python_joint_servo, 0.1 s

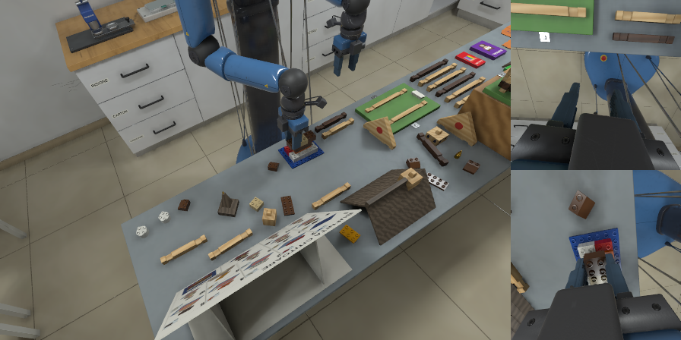R joints -30 -12 107 0 -95 116, 324 -73 76, 0 0 -100, -100 -7 0, 30. L joints -2 -46 139 0 -94 2, 165 213 151, 0 0 -100, 0 -100 0, 50. Torso joints 747. Base. Camera 864 -355 750, -58 15 -80, 39 92 -11
right.servo_j([-0.531, -0.204, 1.863, -0.003, -1.656, 2.027])
right.gripper.move(0.030)
left.servo_j([-0.028, -0.798, 2.431, 0.001, -1.634, 0.030])
left.gripper.move(0.050)
torso.move(0.747)
base.move(0.000, 0.000, 0.000)

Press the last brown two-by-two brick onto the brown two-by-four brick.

right.servo_j([-0.531, -0.202, 1.844, -0.003, -1.640, 2.027])
right.gripper.move(0.000)
left.servo_j([-0.027, -0.796, 2.431, 0.001, -1.636, 0.029])
